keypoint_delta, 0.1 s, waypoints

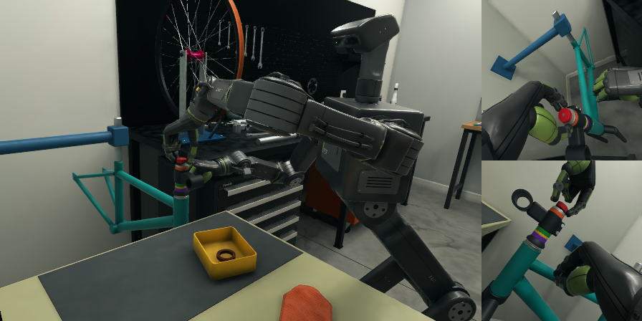R -156 396 983, -61 69 -38, -60 -72 -36, 0, tips 14 41 124, 21 51 126, 4 50 125, -12 51 122, -28 53 109. L -150 269 894, -1 100 0, 89 1 -45, 32, tips 15 -24 124, 24 -70 125, 6 -71 125, -10 -40 66, -21 -39 60. Base. Camera 414, 2 28 96, 100 -6 0

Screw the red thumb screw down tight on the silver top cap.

R499500500502501501501501501t500502499i499497499m500499500r500500500l500501500 L499500500505499536496499466t500500500m500500500r500500500l500500500 B500500500
